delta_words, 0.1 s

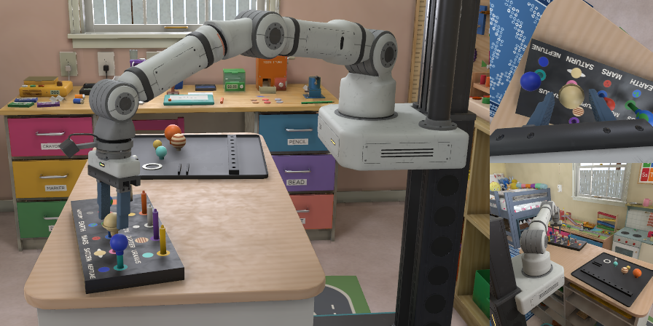R -246 456 1111, -5 100 -5, -67 0 74, 55. Base. Camera 553, 0 30 95, 100 -1 0

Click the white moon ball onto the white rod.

R left 1 up 26 away 11 cw 1 B500500500
